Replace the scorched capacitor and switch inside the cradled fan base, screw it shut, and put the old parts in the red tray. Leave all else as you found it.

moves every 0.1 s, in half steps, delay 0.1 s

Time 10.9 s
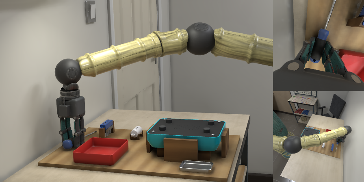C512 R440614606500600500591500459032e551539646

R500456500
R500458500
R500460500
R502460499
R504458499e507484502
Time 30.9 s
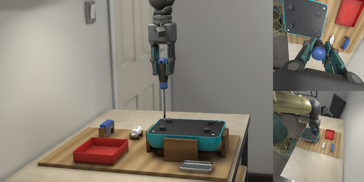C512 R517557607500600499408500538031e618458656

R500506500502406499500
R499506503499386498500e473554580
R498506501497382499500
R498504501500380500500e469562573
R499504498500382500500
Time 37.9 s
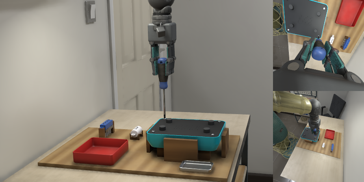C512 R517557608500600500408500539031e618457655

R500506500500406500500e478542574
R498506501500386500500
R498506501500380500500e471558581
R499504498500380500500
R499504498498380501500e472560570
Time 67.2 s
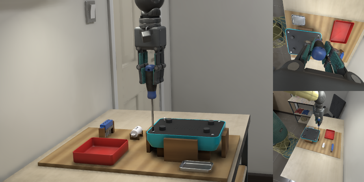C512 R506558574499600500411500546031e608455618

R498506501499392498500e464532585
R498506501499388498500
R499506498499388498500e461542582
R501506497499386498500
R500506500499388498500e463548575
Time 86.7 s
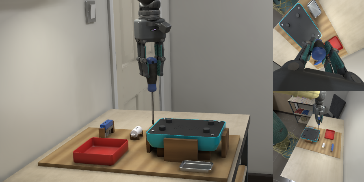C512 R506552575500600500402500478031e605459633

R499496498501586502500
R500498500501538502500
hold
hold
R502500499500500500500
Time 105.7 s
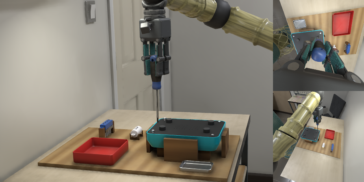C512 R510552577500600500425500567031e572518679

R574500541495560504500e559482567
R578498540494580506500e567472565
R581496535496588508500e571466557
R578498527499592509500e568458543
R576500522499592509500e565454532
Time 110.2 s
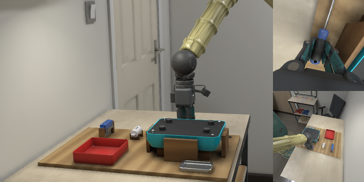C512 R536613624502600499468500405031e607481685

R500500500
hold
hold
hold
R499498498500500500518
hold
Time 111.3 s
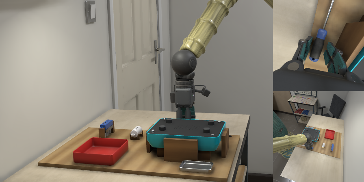C512 R536613624502600499468500405049e607481685

R501506502501500504500
R500512506502500508500
R499508504
hold
hold
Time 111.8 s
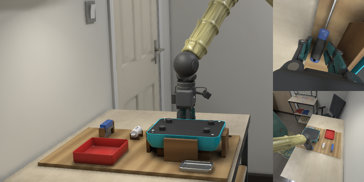C512 R536615625498600500468500405049e607480684

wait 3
R500502500
hold
R500500500
hold
hold
R500500500502502499460
R500500500502502499460
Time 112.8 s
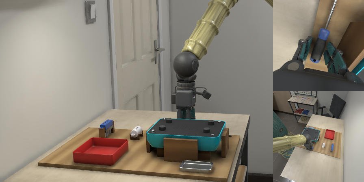C512 R535615625498600500468500405049e607480684

R500500500500500500460
R500500500500500500490
R500500500500500500490
R500500500500500500490
hold
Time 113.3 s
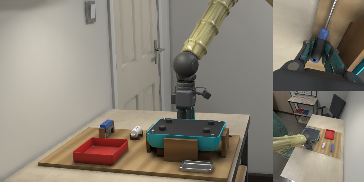C512 R535615626499600501467500405032e607480683

hold
hold
hold
R499482503503502501500
R499464509505508503500
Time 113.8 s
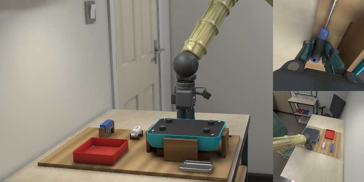C512 R535615626498600501467500406032e607480683

R500458525512524505500e530462476
R498460545520540508500
R500464552525548511500
R505464547525550513500e521434407
R510466539525550513500e517440402
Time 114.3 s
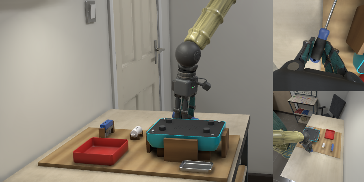C512 R535605635494599515443509418032e614468673

R516466537527550512500e514446395
R521466531527550512500
R521464520526550510500
R525464513525550511500e505468385
R526466508525550511500e504476387
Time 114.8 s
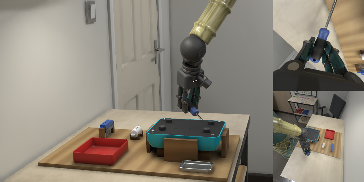C512 R540595644497591542409515461032e618454645

R528470502525550513500e499484387
R529472493527552512500e495492386
R528472483526550510500
R524476477525548511500
R518488471520542510500e483512415
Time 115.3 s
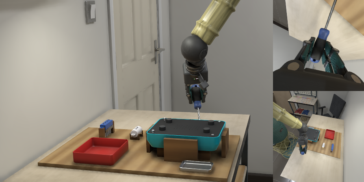C512 R548587642511578561401507510032e618450614

R513500469515534508500e475516454
R505510475509520503500e475512493
R498514486e480510515
R498510494
hold
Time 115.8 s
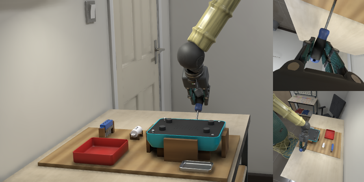C512 R550589637521573565405500531032e613453603

R501498497
hold
R499498498498500501500
R497494490490500503500
R494488481481500506500
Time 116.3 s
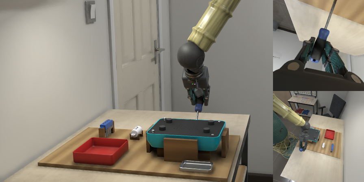C512 R550588636521574564405500531032e613453604

R492480475473500509500
R490474470466500511500e545478595
R490474468462500512500e546482609
R491478471462500512500e542488604
R491482471464500512500e538496597
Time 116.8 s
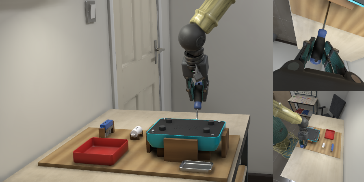C512 R548583629513589543405500531031e622448622

R490482470466500511500e535502596
R490484470464500512500e531508597
R491486471464500512500e529512596
R491488471464500512500e525518597
R491490473464500512500e523524598
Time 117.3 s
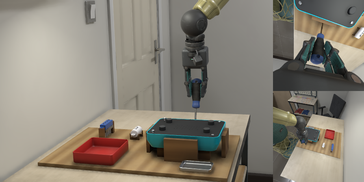C512 R545579622505599515405500531031e631449646

R493492477464500512500e521530598
R494494481466500511500e519536599
R496498489470500510500e518536589
R499500496477500507500e514530569
R499498498487500504500
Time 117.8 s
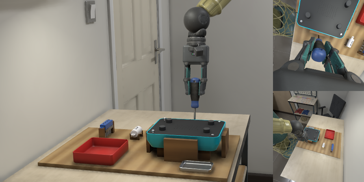C512 R543577616494598483405500531031e636456670

R501490497498500501500
R499452492510500497500e514480466
R496410487521500493500e523462434
R494386483527500491500e524456417
R494392483527500491500e520460418
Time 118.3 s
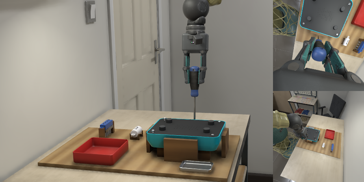C512 R543564615496599490405500531031e641454668

R496434489517500494500e510476446
R499478496e501492479
Re499500496
hold
hold
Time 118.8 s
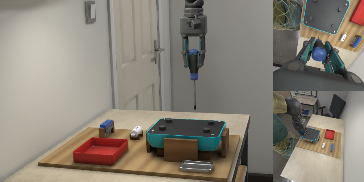C512 R542553613500600500405500531031e644449657

hold
R500498500
hold
R501498496
R502498474502502499500
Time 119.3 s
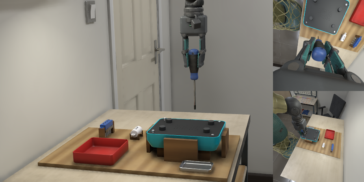C512 R542553613500600500405500531031e644449657

R506498452e492492469
R507498437500502500500e491492465
R508498432500504500500e492490461
R508498432498504501500
R508498432498504501500
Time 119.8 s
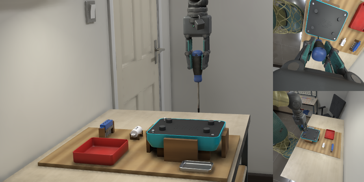C512 R544552599500600501406500533031e642446649

R508498432
R508498432500502500500e489494459
R508498432500504500500e489496459
R506498435e491496459
R508496432497504499500e490496457
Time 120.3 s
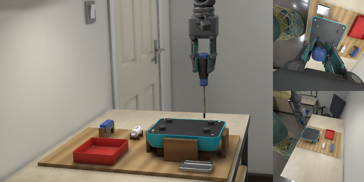C512 R546552581500600501407499536031e640444637

R508496432e492496456
R508498432500502500500e492496456
R507498437500504500500e493498458
R505498450e495498466
R504500465498502501500e497500478
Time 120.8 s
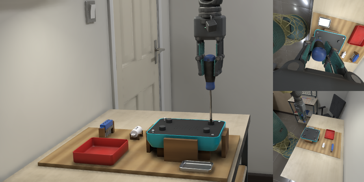C512 R548551563500600500408500539031e638443624

R503498482e499500490
R501498496500502500500e499500498
hold
hold
hold
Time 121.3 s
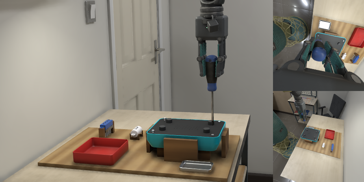C512 R548551560500600500408500540031e637443621

hold
R502516499
R502530499
R500524500
hold
hold
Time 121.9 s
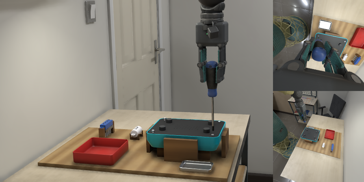C512 R548556560500600500408500540031e636443620

hold
hold
R500504500
R500508500
R500510500
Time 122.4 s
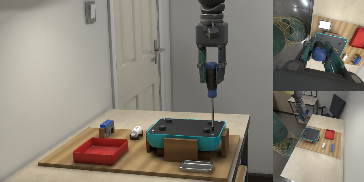C512 R548556560500600500408500540031e636443620

R500512500
R502512499
R502510499
R502508499
R500498500
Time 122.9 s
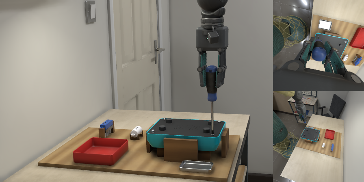C512 R548559560499600500408499540031e635443619

R500498500
hold
hold
hold
hold
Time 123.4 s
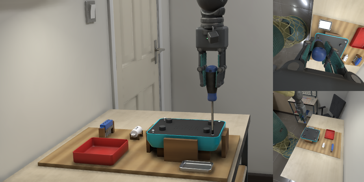C512 R548559560499600500408499540031e635443619

R499504498
R499508498499492498500
R501506497499452498500
R503508497499408498500e448526586
R504508501497388499500e434538609
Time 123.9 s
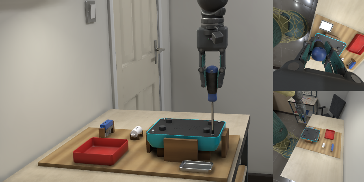C512 R549559559499600501401499517031e633444621

R503506503497384497500e430546609
R503508501499382496500e427552601
R502508499499384498500e428556590
R503508501499384498500e432560583
R501508502497384499500e435564578
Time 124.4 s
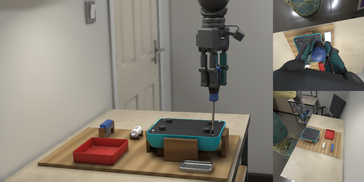C512 R549559560500600501438500421031e616456647

R499508503497384499500e435568571
R499508503498386501500e439570564
R498508501498384501500e441572559
R498508501496384499500e443574552
R496508499496384499500e446574547
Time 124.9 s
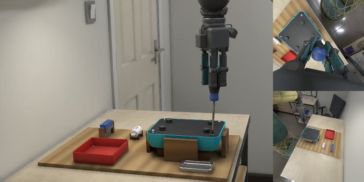C512 R549559560500600502540502408031e601472664

R497508499496382499500e446576542
R499508498497384499500e448574535
R499508498497384499500e451574530
R499508498497386497500e454572525
R499508498497388497500e457570522
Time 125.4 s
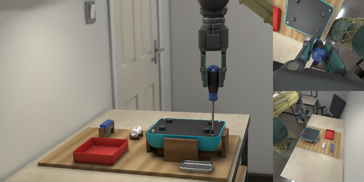C512 R549559561499600501598501481031e588490673

R499508498497388499500e459568517
R499508498497388499500e461566515
R499508498497390499500e464564512
R499508498498390501500e467562509
R499508498498390501500e468562506
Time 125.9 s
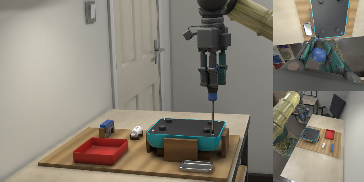C512 R549559561500600501558499582031e578506676

R499508498496390501500e470562505
R499508498496388499500e470564505
R499508498496390499500e472564503
R499508496496414499500e480548502
R499508496496456499500e489532504
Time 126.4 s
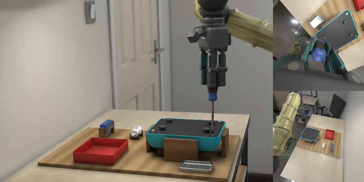C512 R549559561500600501470499595031e570520676

R501508497
hold
hold
R499494498
R499482498497506497500
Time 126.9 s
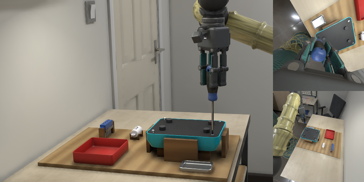C512 R549559561499600501453499588031e569523677

R501482497497544499500e513474502
R502490499500586500500e521456501
R500494500502604499500e528446502
R500496500502606499500e530444501
R500498500500608500500
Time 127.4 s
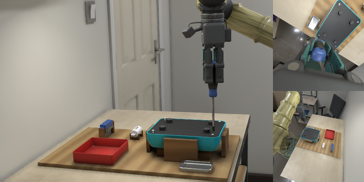C512 R549556560500600500514500599031e573515677

R500498500500608500500e533444498
R500496500500608500500e532446496
R500496500500610500500e534444493
R500496500500612500500
R500496500500612500500e541438485
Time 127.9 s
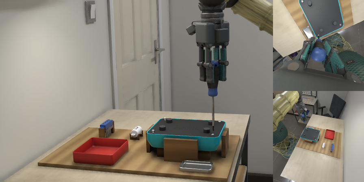C512 R549555561500600500592500539031e582499676

R500496500500612500500e541440483
R500498500499612498500e542440480
R500496500499614498500e546436475
R500496500502616499500e549436470
R500496500502616499500
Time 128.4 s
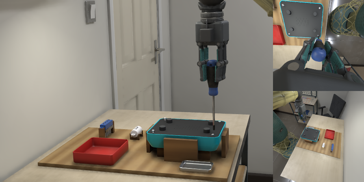C512 R549555561500600499585499447031e594482671

R500496500500618500500e555434461
R500494500500618500500
R500496500500618500500e561436447
R500496500500616500500e561438442
R500496500502618499500e563440434
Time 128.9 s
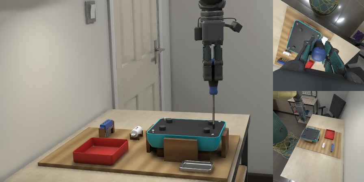C512 R549554561500600499480499402031e609464659

R500496500502620499500
R502498499500618500500e567446420
R502496499501618502500e565450416
R501496502502618499500
R500496500500606500500e561464409
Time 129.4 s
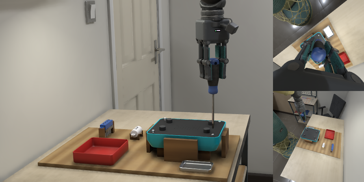C512 R549554561500600500406500465031e627449639

R499498498501562502500
hold
R499500503500502500500
hold
R499500498
